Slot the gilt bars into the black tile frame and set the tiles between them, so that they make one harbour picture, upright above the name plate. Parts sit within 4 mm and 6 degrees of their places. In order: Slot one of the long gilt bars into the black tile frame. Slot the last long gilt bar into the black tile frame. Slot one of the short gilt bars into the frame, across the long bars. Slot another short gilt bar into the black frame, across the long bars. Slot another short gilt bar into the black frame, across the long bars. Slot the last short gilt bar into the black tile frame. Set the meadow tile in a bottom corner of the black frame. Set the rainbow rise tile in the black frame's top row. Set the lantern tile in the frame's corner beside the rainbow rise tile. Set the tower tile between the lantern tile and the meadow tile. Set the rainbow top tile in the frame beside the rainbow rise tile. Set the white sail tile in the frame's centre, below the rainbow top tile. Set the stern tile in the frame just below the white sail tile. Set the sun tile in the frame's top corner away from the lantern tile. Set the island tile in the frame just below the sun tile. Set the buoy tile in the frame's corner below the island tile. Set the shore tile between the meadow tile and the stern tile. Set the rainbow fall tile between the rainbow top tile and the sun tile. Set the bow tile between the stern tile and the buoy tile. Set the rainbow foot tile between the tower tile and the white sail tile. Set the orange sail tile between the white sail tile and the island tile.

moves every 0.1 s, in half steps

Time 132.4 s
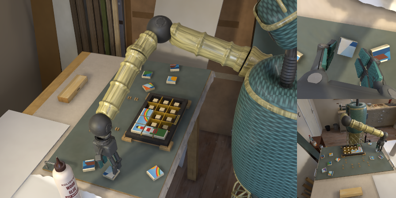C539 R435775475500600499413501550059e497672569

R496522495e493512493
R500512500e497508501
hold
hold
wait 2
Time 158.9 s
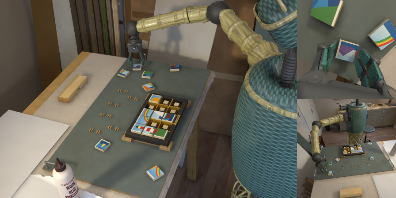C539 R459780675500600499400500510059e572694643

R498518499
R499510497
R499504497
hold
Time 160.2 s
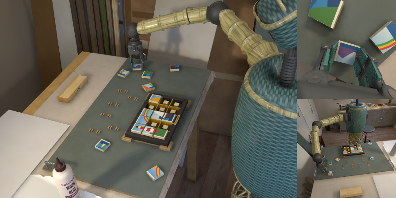C539 R459782674500600499400500509051e572694643

R521452449500480500500e541482510
R532440425500470500500e556476513
R541448403500462500500e561478513
R548464386498456499500e557482511
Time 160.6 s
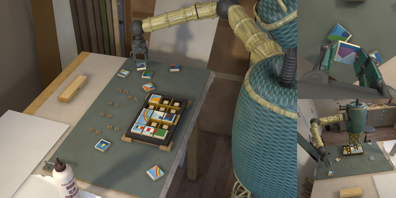C539 R467771655499600501401499483051e584689646

R551484378499452497500e551494509
R551494378499452497500
R551500378497452498500
R552500376497452498500
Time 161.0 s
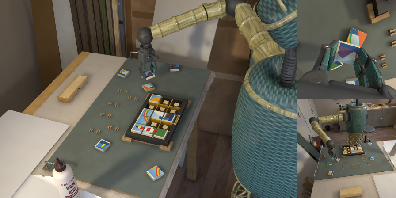C539 R478769629499600501414500449051e594688648

R552500376497452498500e524502504
R552500376498452499500e519504503
R552500376498452499500e509500501
R549500380498452499500e498498499
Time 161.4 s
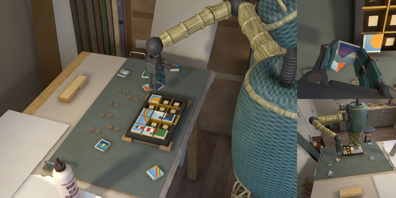C539 R488769605499600501434500424051e598687648

R546500389498456499500e494496498
R540500402497462498500e489494498
R531504427497472498500e483500496
R520510451498480499500
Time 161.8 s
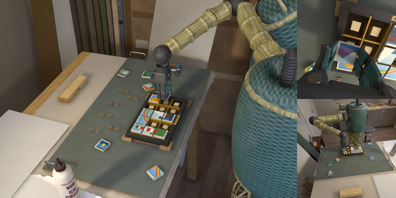C539 R498770583500600500460500408051e596687648

R510516473
R504518491
hold
R500502500500498500500
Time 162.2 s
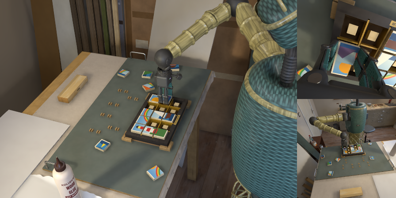C539 R498773582500600499462499407051e595687648

hold
hold
hold
R501504498
R501510498
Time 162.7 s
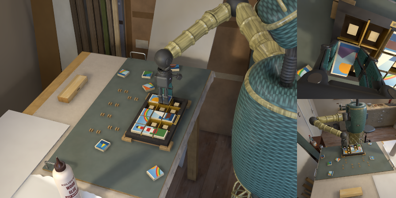C539 R499774582500600500463499407051e595687648

R500510500
R500510500
R500510500
R499508497
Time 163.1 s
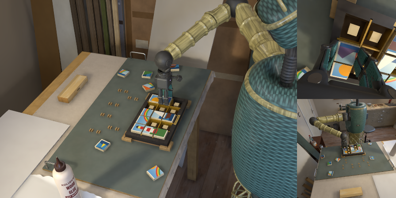C539 R498776582500600499463499407051e595688648

R499504497
R500502500501500498510
R500500500501500498504
hold
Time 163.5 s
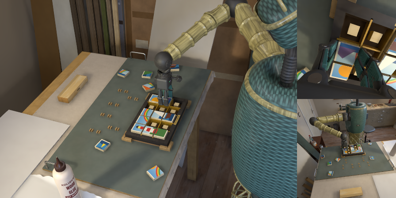C539 R498777582500600500463500407055e594688648

hold
hold
hold
R498488496
R494478494500504500500
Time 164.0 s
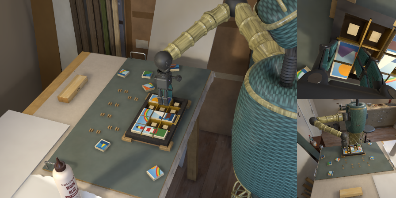C539 R498776582500600500463500407055e594688648

R480476483500514500500
R464480467500524500504e453490491
R443490451500536500500
R426498438500548500500
